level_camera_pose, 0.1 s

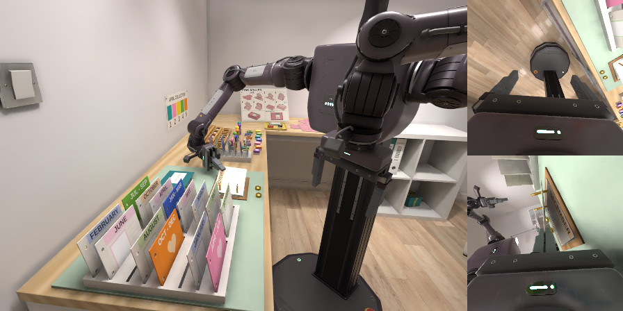R -36 406 883, 61 24 -76, -4 96 28, 1. L 227 243 422, 6 98 17, -61 -10 78, 110. Base. Camera 465, 1 36 93, 100 -3 0
R491601471561524424496596528001 L557561356506598517439490578110 B500500500

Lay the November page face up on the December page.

R491602471561524424496596528041
